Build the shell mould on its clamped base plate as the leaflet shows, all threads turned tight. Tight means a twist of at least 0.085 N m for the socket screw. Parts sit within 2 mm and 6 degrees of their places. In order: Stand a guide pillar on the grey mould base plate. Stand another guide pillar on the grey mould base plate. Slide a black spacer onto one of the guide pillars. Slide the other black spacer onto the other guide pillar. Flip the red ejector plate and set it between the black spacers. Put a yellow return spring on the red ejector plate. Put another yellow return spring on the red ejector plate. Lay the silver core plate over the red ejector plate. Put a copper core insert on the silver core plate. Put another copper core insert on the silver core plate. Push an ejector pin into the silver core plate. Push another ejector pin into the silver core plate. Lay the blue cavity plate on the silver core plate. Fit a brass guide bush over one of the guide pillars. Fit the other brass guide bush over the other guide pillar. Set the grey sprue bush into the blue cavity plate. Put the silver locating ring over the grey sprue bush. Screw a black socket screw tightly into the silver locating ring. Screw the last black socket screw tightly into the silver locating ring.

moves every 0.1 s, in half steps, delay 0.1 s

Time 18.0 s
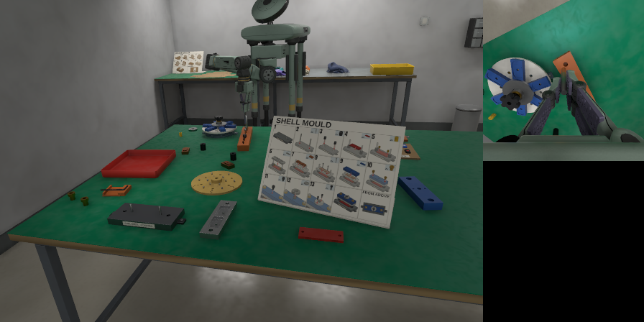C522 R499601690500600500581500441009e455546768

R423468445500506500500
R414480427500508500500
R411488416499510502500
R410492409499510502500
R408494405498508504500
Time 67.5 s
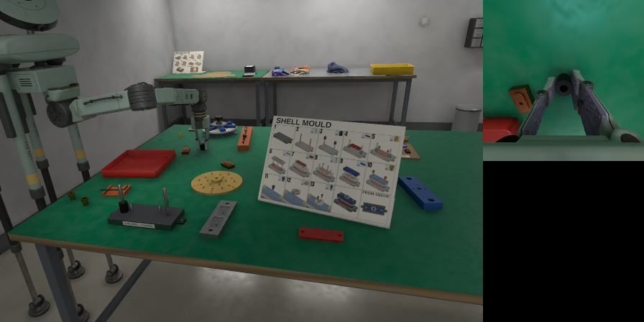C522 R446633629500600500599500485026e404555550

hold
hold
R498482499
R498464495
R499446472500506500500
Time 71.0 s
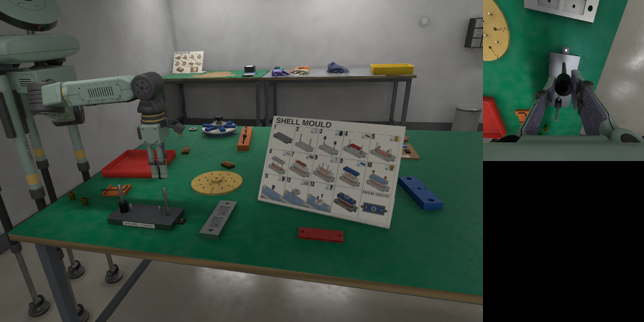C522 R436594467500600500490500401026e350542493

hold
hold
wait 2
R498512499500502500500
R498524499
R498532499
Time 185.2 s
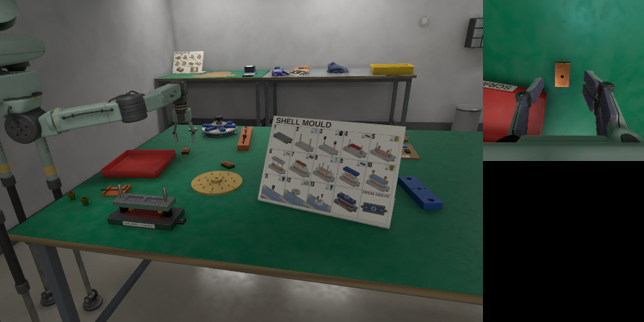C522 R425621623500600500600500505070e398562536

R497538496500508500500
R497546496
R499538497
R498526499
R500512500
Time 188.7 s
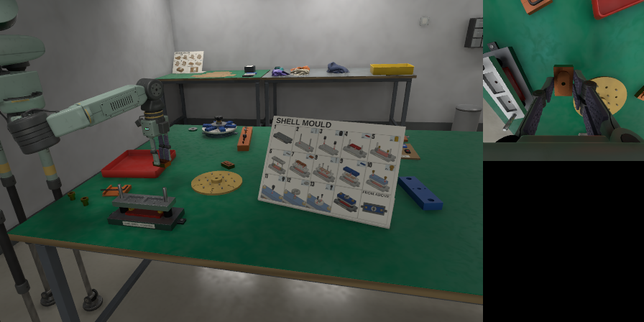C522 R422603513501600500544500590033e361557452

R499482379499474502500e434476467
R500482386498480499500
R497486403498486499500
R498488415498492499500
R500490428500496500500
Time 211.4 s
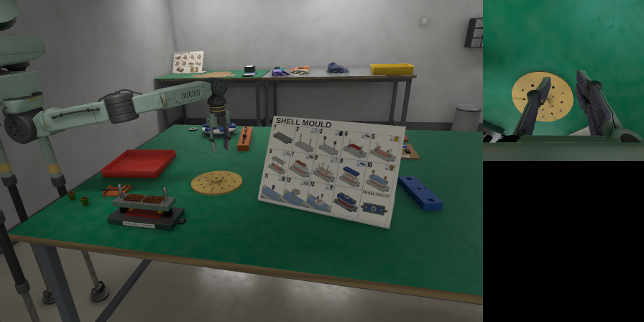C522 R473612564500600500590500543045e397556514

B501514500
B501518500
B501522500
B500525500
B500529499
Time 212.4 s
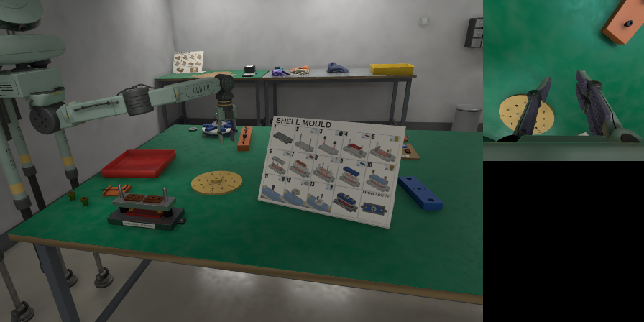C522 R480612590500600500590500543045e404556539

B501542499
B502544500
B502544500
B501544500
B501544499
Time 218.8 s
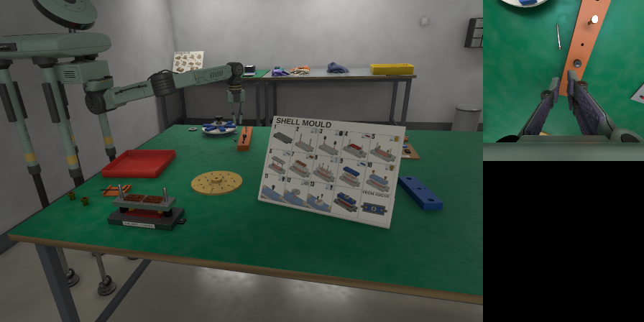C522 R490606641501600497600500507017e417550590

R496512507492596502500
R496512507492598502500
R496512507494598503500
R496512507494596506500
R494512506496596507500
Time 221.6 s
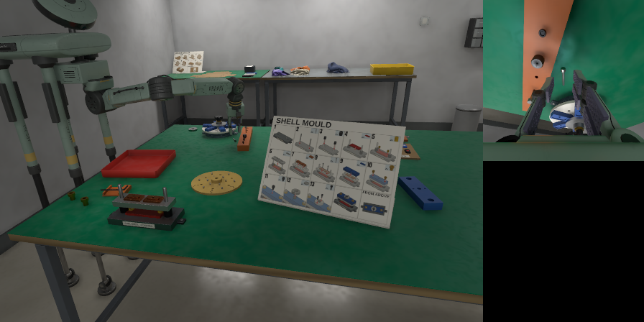C522 R486621650494596527403500476032e415554584

R493532517497496501500
R496540512500498500500
R500540504
R500534500
R500526500
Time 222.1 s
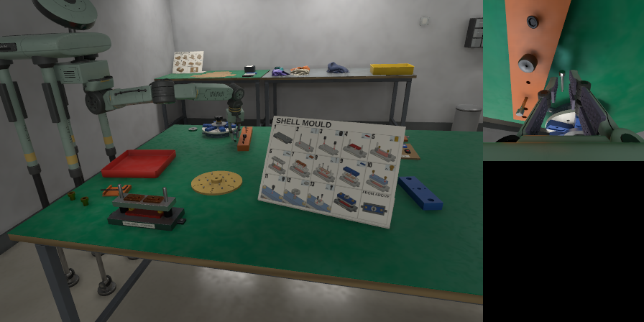C522 R485630653493596526403500475020e416558586

R500516500
R500508500
hold
hold
R500500500500500500480
hold
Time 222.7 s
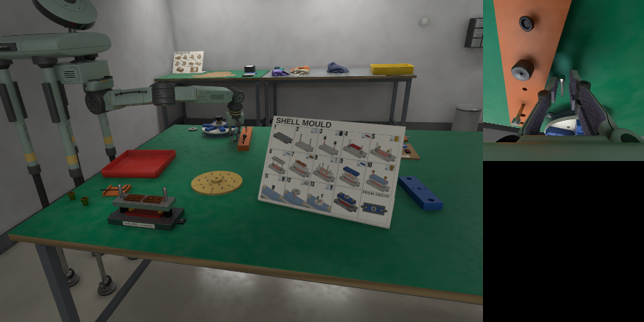C522 R485633653493596526403500475020e416560586

hold
hold
hold
hold
hold
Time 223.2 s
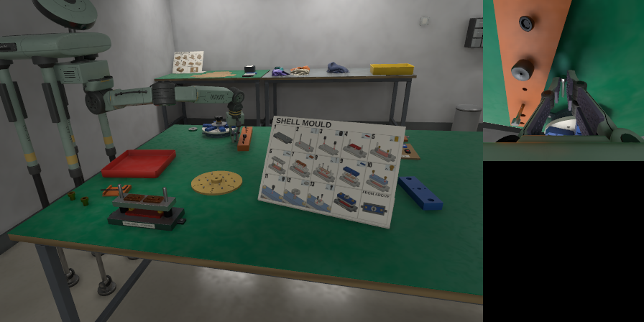C522 R485633653493596526403500475011e416560586

hold
R500482500
R497462496
R492444477496500498500
R484436453492500498500
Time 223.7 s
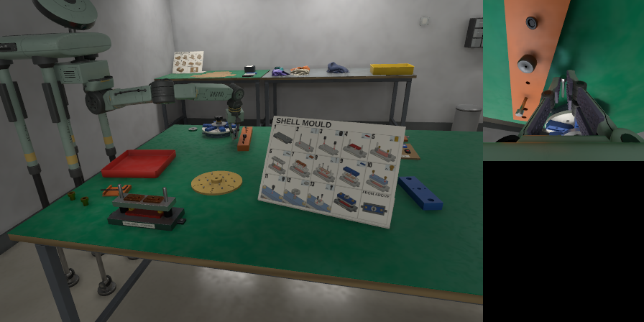C522 R485628652493596526403500475011e416558585

R475442423486500497500
R464454397481498497500
R460466381478498495500
R458474375473500495500e442458439
R459480378470500493500e445480441
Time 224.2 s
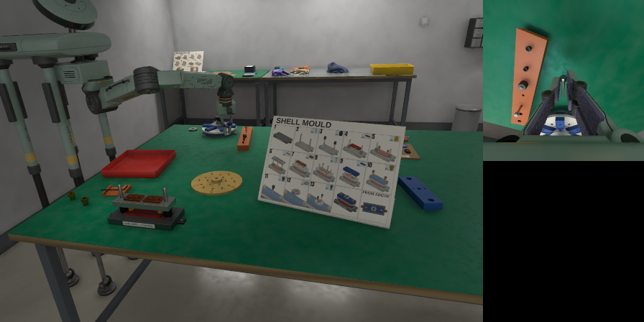C522 R476615627498599510403501474011e405543572

R460482376466500491500e444496438
R460482379465500493500e446502444
R460484376464500492500e446504448
R459482374460500490500e441496453
R459482374460500490500e441496457
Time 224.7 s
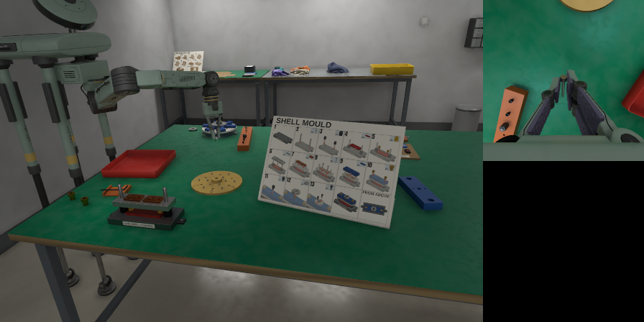C522 R465610594507597478403501474011e389541556

R460482376460500490500e439496461
R460482376460500490500e436484468
R459480374458500489500e435498465
R458480375460502490500e436502468
R458482375460502490500e432492475
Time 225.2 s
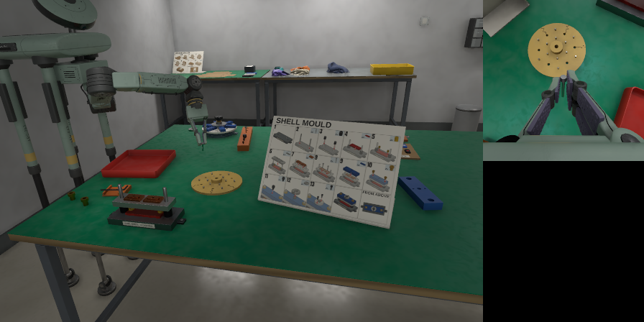C522 R453604560516582444404501473011e371539546

R460482379462500491500e431506472
R460480379464498490500e427508475
R458482375464500490500e426498481
R457480377466500491500e425514480
R459480378468500492500e423524479
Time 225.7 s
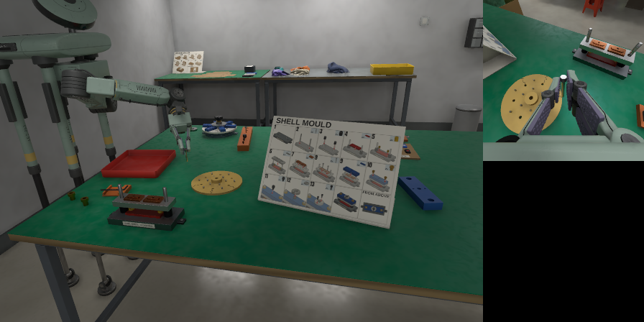C522 R442599526522556420404500473011e351539539

R458482380472500492500e427512488
R458482380476500494500e429498496
R461482386480500494500e441498500
R465484395485500494500e447500501
R469488409490500497500e456500501
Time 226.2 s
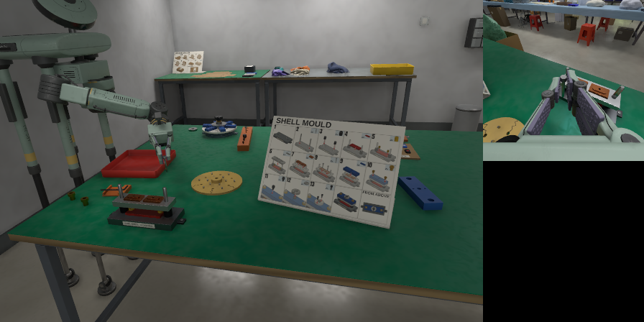C522 R430594494525536410404500473011e332542536

R474490422495498497500e462500503
R478492436
R482492449500500500500
R488494464
R493496476
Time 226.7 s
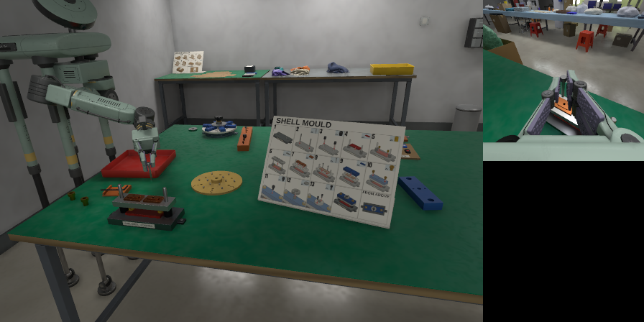C522 R424591476526533409404500473011e323542537

R496498486
hold
hold
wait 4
R502520501
R506542501503500504500
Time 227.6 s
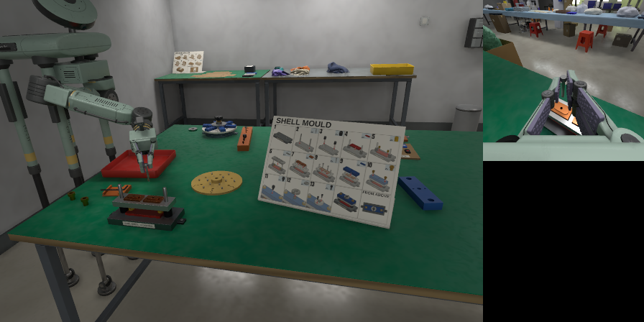C522 R423591474526533409404500473011e322542537

R506554501e514524491
R506552501e515524492
R502540501
R502528501
R500512500
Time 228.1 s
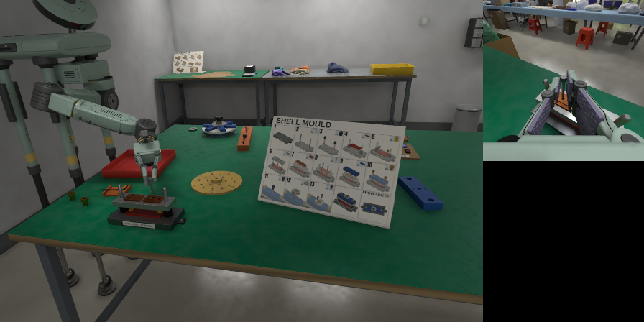C522 R424603474525534409404499473011e325549535

hold
hold
R500514500
R500528500
R500532500
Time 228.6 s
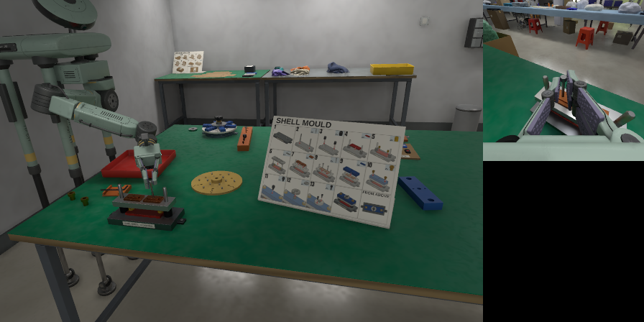C522 R424606474525534409404499473011e325551534

R500524500
R500512500
R500504500
hold
hold
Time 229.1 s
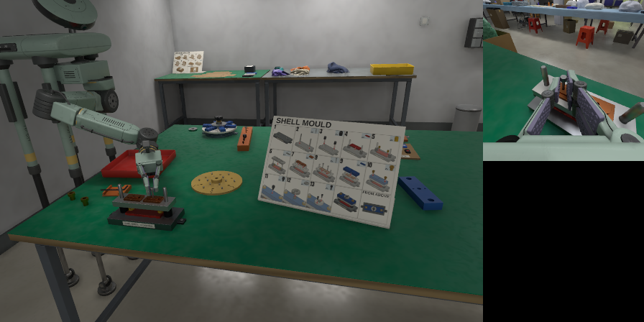C522 R424611474525534409404499473011e326555533

R500500500500500500511
hold
hold
hold
hold
hold
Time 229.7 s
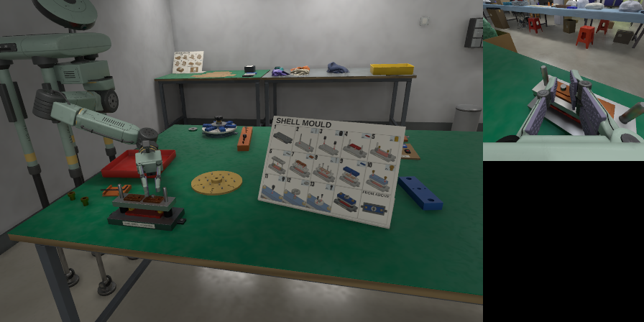C522 R424611474525534409404499473022e326555533

R500498500
hold
R501492503
R502480508502500501500
R512470529504500502522e509472505
R523470558508500502500e522468505
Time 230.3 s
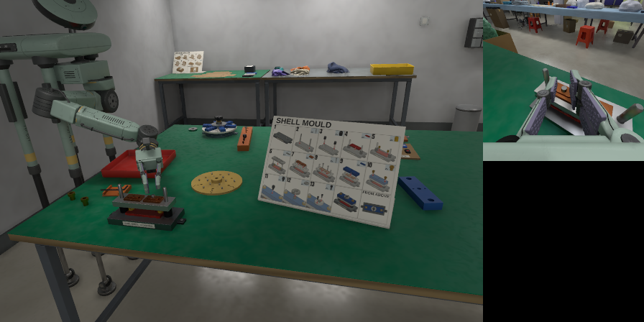C522 R425608475525535410404499473022e326553534

R533478586512502504500e532474504
R541488606513502505500e546484502
R546496618516502504500e560490503
R548504619520502506500e564496503
R548506621521502507500e574500506
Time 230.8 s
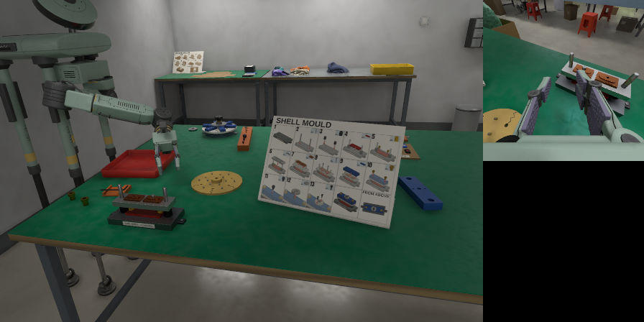C522 R435604502523547414403499474044e336547535

R548508621524504506500e578506508
R548508621526504507500e580510511
R548508623528502508500e583514515
R548506623528502508500e584514520
R547508620528502508500
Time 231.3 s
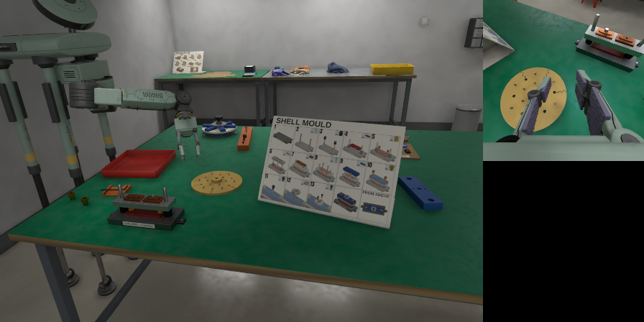C522 R448606534517566427403499476044e356549537

R548508621528502506500e583494535
R548508621530504507500e580486541
R547506620530504507500e578500542
R546506622530502507500e573494546
R546506622529502504500e570490551
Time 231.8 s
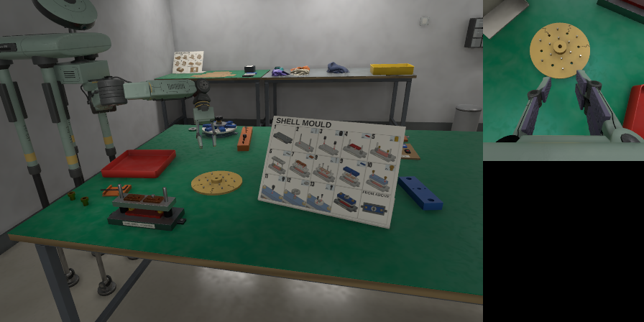C522 R461608567510584447402498478044e379549546

R546506622529502504500
R546508618529502504500
R547508620529502504500
R546506618525504504500
R546506622525502504500
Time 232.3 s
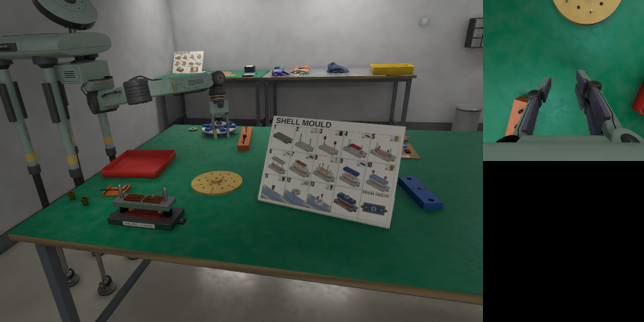C522 R474610600505596471402499481044e398551561

R546506622523502503500
R547506620521502502500
R548504619520502501500
R547506616518502501500
R544506612516502500500
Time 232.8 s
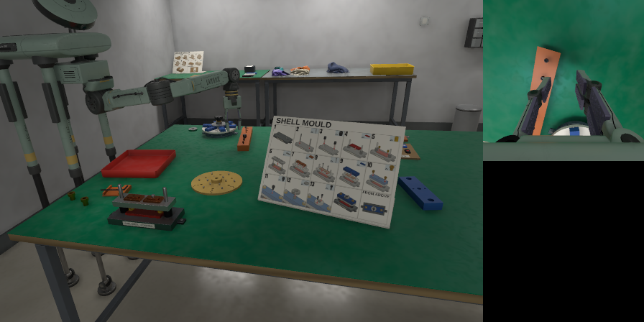C522 R487611633500600491401499483044e414557581

R541504606512500499500
R538504595507500499500
R534504584505500498500
R528504567
R523502555
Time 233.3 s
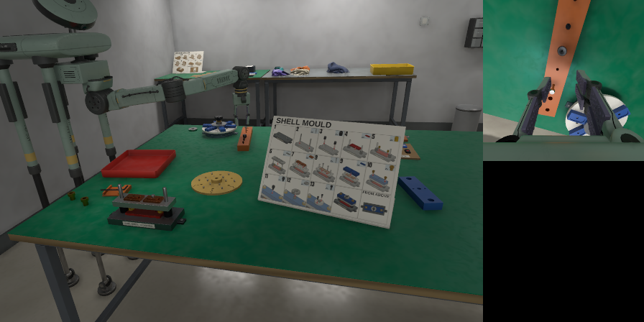C522 R497612660499600500401499484044e423560607

R519500542
R514500528
R508500515
R503500506
hold
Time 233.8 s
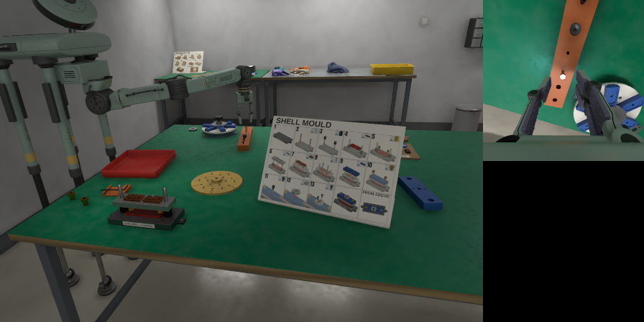C522 R500613668500600499401500484044e424560621

hold
hold
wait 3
R501514498500500500482
R502528496
R501536498
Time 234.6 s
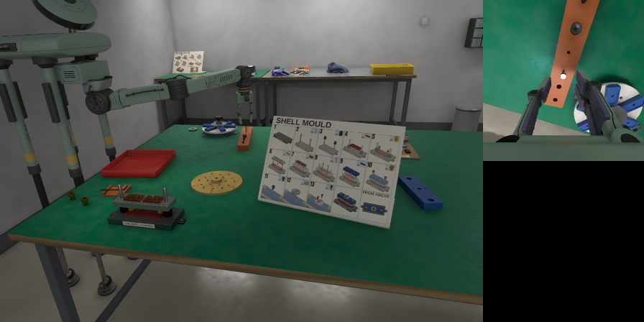C522 R501613668500600499401500483044e424560621

R500532500
R500520500
R501508498
hold
R500502500502500501474
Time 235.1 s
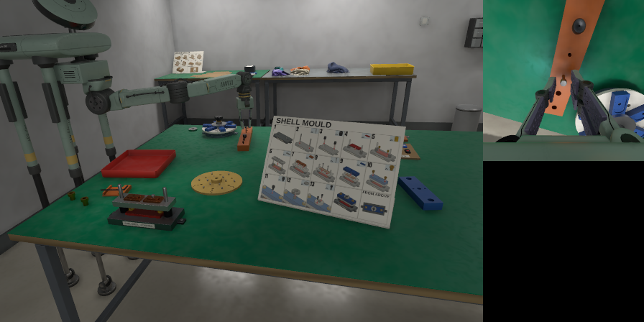C522 R501620668500600499401500483026e424564620

hold
hold
hold
hold
hold
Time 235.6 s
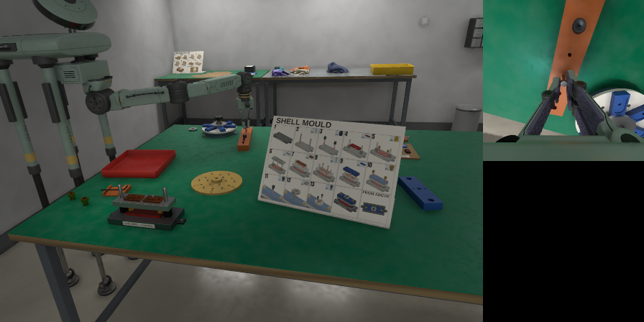C522 R501620668500600500401500483010e424564620

hold
hold
hold
hold
R500488500
R500474500
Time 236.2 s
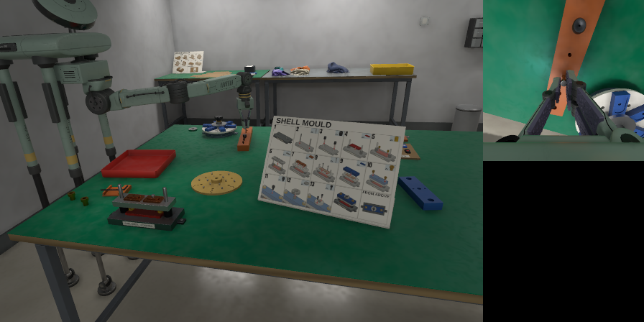C522 R501620668500600500401500483009e424564620

R500460500
R499452497
R492446485
R484446466
R473458440
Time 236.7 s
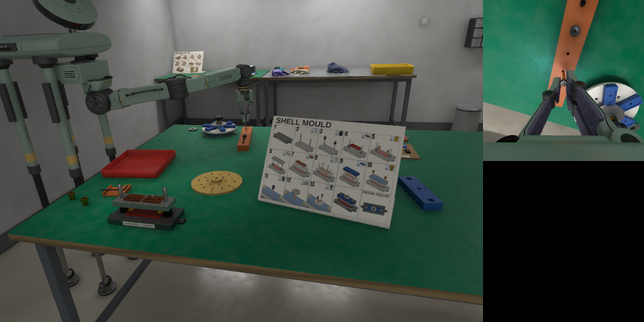C522 R500609667500600500401500483009e424558619

R461472416e485492392
R454482396
R450490387499498502500
R445492382
R442494380501498503500
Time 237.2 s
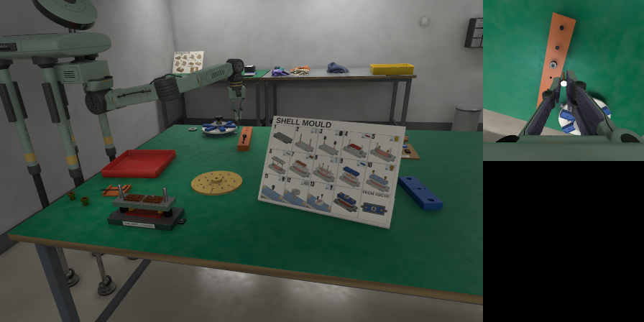C522 R490602644501600500401501483009e418555591

R444496379501498503500
R446496380
R444496384501496503500e432510411
R444496384e425508416
R444496379499498502500e415480425
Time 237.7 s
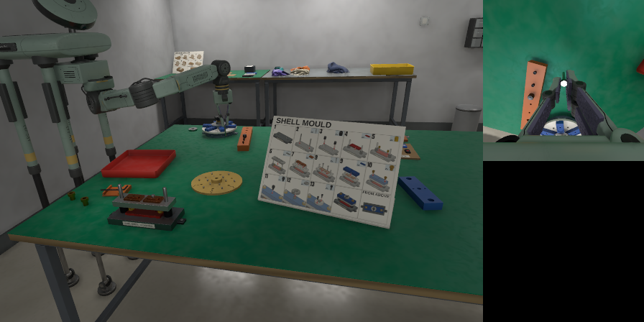C522 R474600612501600500402501481009e400555562

R444496379499498502500e413476433
R444494379499496502500
R447496383
R445496382499498502500
R446496385500498500500
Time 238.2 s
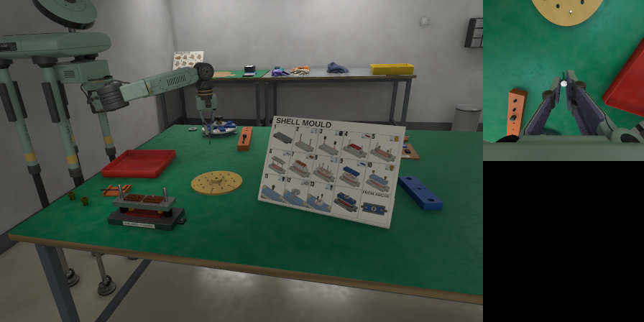C522 R459599579500600500402500478009e377553544

R447496383500498500500
R446496380499496502500e422484476
R447496383e427478484
R446494385
R443496381500498500500
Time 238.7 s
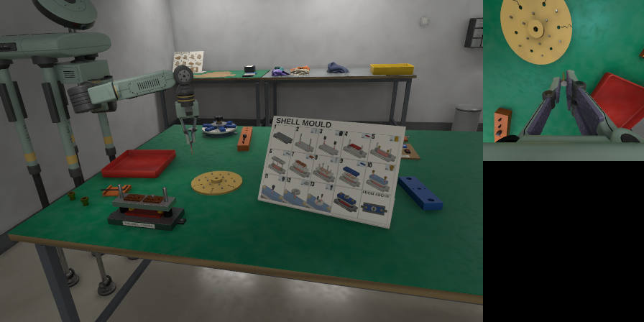C522 R444598548500600500403500476009e355551536

R445496382
R447496383
R445496382497498501500
R445496382
R447496383
